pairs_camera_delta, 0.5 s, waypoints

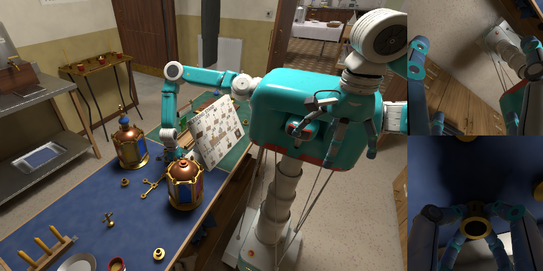R -137 155 1137, 14 73 66, 20 -68 71, 30, tips 0 -21 123, 22 0 123, 0 22 123, -21 0 122. L 275 15 453, 1 80 60, -86 -30 41, 126, tips 0 73 123, 73 0 123, 0 -73 123, -73 0 123. Base. Camera 1645, -1 -80 -60

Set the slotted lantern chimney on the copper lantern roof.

R: position x=+1 y=-77 z=-58 rotation rx=+0.0 ry=+0.0 rz=+0.0 grip=-15 thumb thumb_x=+0 thumb_y=+18 thumb_z=-9 index index_x=-24 index_y=+0 index_z=-13 middle middle_x=+0 middle_y=-25 middle_z=-13 ring ring_x=+22 ring_y=+0 ring_z=-11 | L: position x=+0 y=+0 z=+0 | base forward=+0 left=+0 turn_left=+0.0
